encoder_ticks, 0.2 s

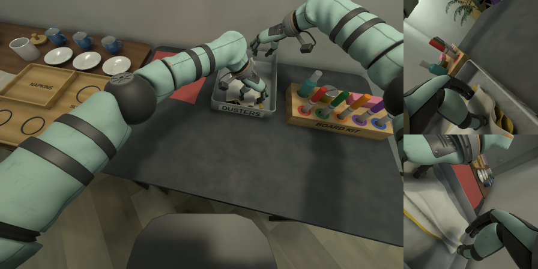R joints 85 49 -60 53 125 -68 -51, 716 -214 92, 31 -8 -95, 23 97 0, 26, tips 13 20 105, 18 58 105, 4 58 105. L joints 95 3 -70 36 128 -68 -46, 566 -172 21, 10 -4 -99, 22 97 -1, 44, tips 13 -11 105, 18 -67 105, 4 -67 105. Torso joints 171. Base. Head 0 49. Camera 183 -2 467, 48 0 -88, 0 -100 0
3018,2607,1363,2647,3473,1273,1467,26,13,20,105,18,58,105,4,58,105,3129,2088,1250,2459,3503,1276,1527,44,13,-11,105,18,-67,105,4,-67,105,171,0,0,2048,2049,2603

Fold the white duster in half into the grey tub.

3018,2607,1363,2649,3472,1274,1467,26,13,20,104,17,59,105,4,59,105,3134,2099,1252,2477,3503,1272,1541,46,13,-9,105,18,-67,105,4,-67,105,171,0,0,2048,2050,2603
